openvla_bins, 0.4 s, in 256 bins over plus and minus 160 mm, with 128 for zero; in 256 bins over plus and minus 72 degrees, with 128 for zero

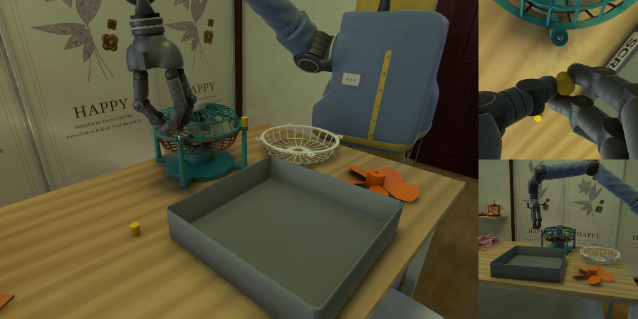R -152 -75 636, 9 89 45, 98 1 -22, 0, tips 0 -10 175, 15 18 179, -15 1 174. Base. Camera 384, -1 -90 -43

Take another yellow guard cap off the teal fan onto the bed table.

125 175 125 128 104 117 0 128 128 128 128 128 128 128 128 128 128 128 128
